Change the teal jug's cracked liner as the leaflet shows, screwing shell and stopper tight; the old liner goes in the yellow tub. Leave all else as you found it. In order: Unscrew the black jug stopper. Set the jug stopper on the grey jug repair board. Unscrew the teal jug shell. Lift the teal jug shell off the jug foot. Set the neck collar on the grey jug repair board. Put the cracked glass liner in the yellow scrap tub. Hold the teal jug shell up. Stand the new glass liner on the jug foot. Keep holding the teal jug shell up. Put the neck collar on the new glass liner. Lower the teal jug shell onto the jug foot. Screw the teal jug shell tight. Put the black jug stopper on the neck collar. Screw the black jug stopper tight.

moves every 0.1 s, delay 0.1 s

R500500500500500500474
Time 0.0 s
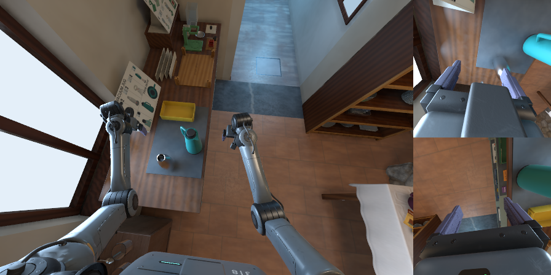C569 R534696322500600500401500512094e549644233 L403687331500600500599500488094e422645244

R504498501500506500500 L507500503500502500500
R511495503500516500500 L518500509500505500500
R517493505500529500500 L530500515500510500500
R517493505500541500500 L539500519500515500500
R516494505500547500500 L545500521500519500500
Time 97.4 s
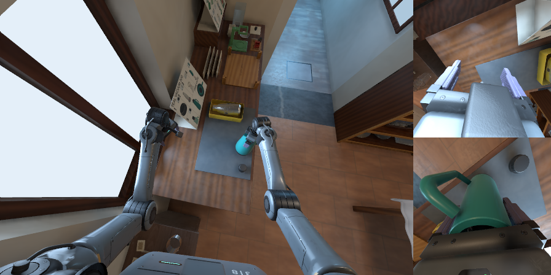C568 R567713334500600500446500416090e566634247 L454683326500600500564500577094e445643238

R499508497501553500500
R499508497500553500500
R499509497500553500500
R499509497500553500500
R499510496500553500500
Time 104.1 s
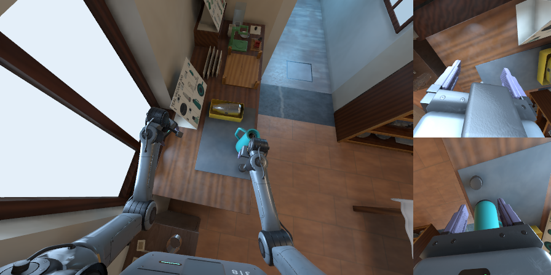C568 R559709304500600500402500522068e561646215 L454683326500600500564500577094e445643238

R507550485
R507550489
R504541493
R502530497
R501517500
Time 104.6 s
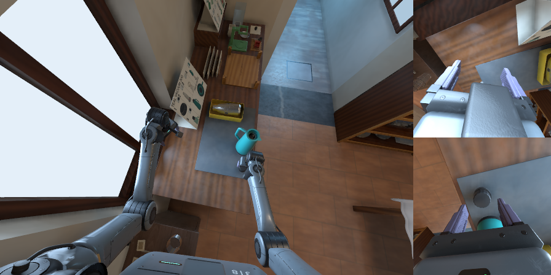C568 R562734297500600500402500520068e557646213 L454683326499600500564500577094e445643238

hold
hold
R500508500
R501517500500500500460
R500519500500500501460
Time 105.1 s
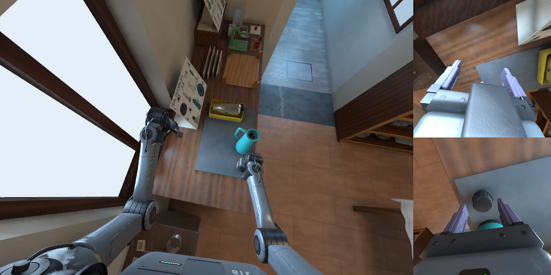C568 R562740297500600500402500520068e557645216 L454683326500600500564500577094e445643238

R500517501500500501460
R500510500500500500500
R500502500500500500460
R500500499500500500460
R500500500500500500490
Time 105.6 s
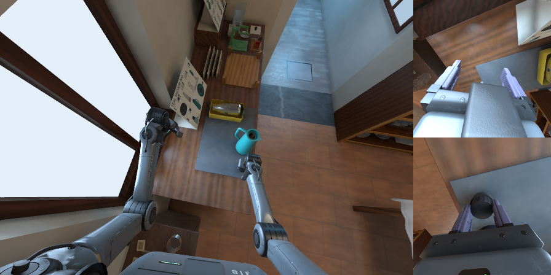C568 R562746297499600500402500520045e557645220 L454683326500600500564500577094e445643238

R500500500500500500490
R500500500500500500490
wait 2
R500488500500499500500
R500474500500496500500
R502462501500485500500
R502455502500472500500
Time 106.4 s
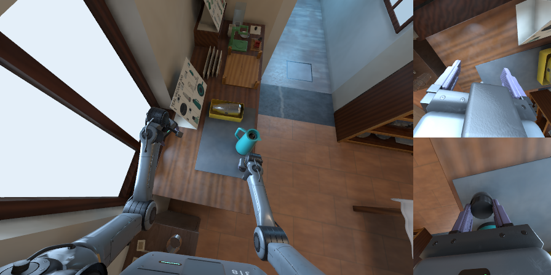C568 R562740297500600500402500518045e557645216 L454683326500600500564500577094e445643238

R504452503500462500500
R505452504500455500500
R507452506500451500500
R507452508499451500500
R508452510499451499500
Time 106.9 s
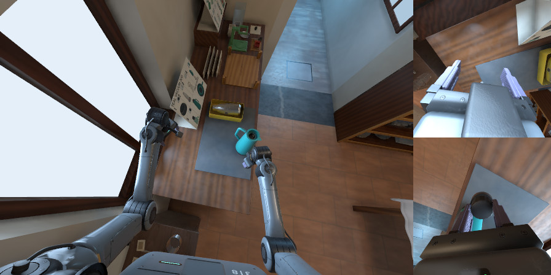C568 R564714299500600501415500447045e563646210 L454683326500600500564500577094e445643238

R510453513500451500500
R511454515500451500500
R511455519500451500500
R511458524499451499500
R509462528499451499500e491487542
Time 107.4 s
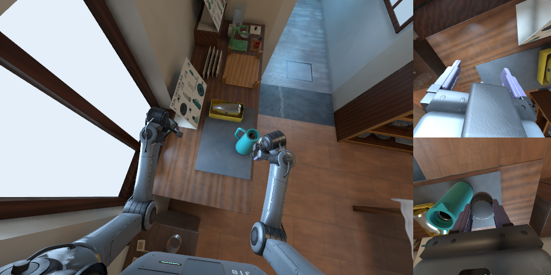C568 R570688307500600501493501400045e553644221 L453683326500600500564500577094e445643238

R505467535500451500500e500486541
R502475540500452500500e506484541
R496488542500458500500
R490501539501467500500
R489511527501480500500
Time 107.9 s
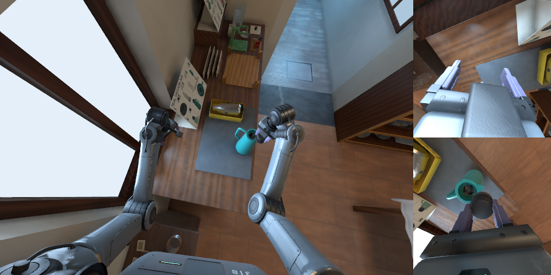C568 R571673326500600499574500433045e554635245 L454683326499600500564500577094e445643238

R492516515501491500500
R496511506
R498504502
R499501501500500500500
R500500500
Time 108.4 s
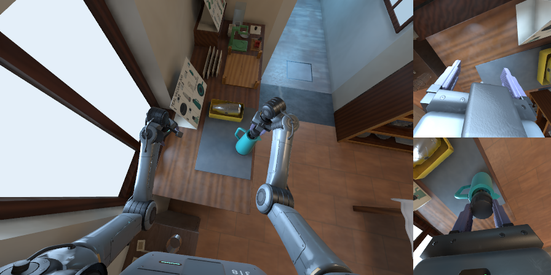C568 R568678335500600501586500449045e559632250 L454683326500600500564500577094e445643238

R500501500
R499508499
R499515499
R500516500
R501515500
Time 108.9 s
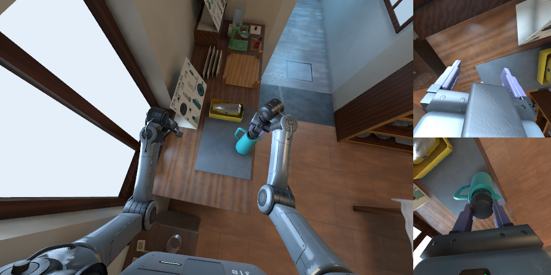C568 R567682334501600500586500449045e561633250 L454683326500600500564500577094e445643238

R500514500
R500513500
R500508500
hold
hold
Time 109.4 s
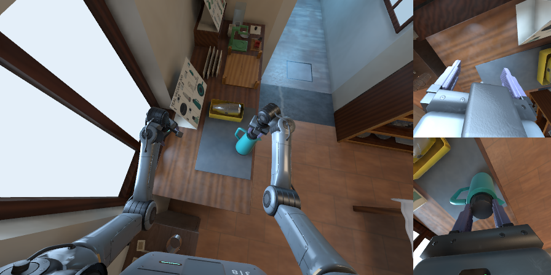C568 R568688335500600500586500449045e565633249 L454683326500600500564500577094e445643238

R500502499500502501500
R500503498500507501500
R499503498500518501500
R499503498500529501500
R499503498500540501500
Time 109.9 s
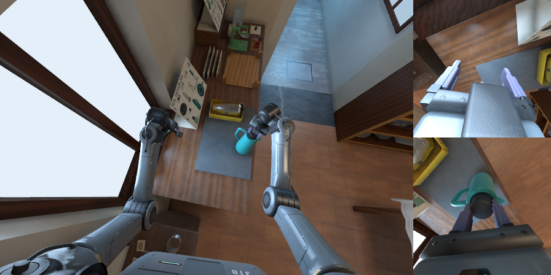C568 R568688334500600500578500438045e565633248 L454683326500600500564500577094e445643238

R500503498500548501500
R500503498500551501500
R499503498500552500500
R499503499500552500500
R500503499500552501500
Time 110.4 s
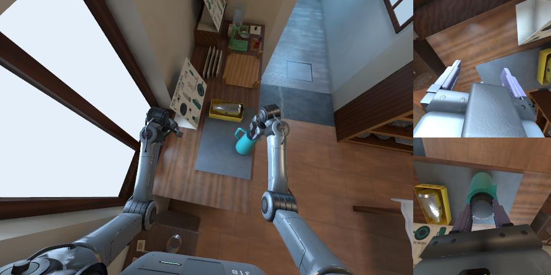C568 R568688334500600500502500400045e564635245 L454683326500600500564500577094e445643238

R500503498500553500500
R500503498500552500500
R500503498500552500500
R500503498500552500500
R500503499500552500500
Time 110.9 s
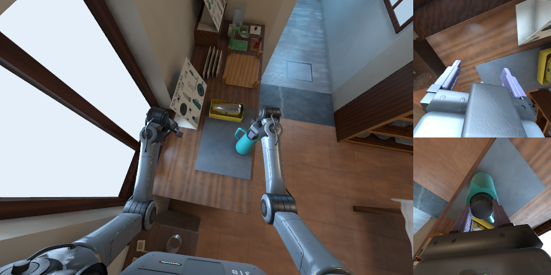C568 R568688334500600500417500444045e563636244 L454683326500600500564500577094e445643238

R500503499500552500500
R500503498500553500500
R500503498500553500500
R500503499500552500500
R500504499500552500500
